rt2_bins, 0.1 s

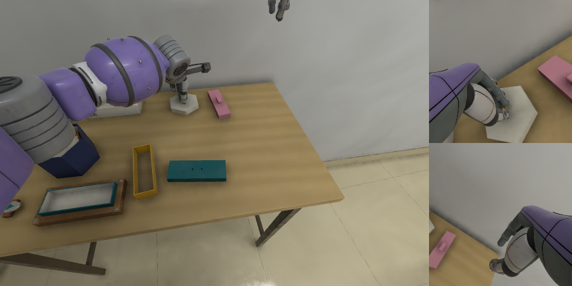R 618 -222 1152, 1 0 -100, 100 0 1, 15, tips 15 26 124, 15 67 125, 6 44 74, -10 40 66. L 698 10 884, 0 0 -100, -100 -6 0, 4, tips 15 -38 124, 24 -57 126, 6 -57 125, -10 -40 63. Base. Camera 169 -12 1284, 62 -10 -78, -16 -99 0

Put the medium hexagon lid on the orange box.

0 128 128 128 128 128 128 216 128 128 128 128 128 128 128 128 128 128 128 128 129 128 141 128 128 128 255 128 128 128 128 128 128 128 128 128 128 128 128 128 128 128
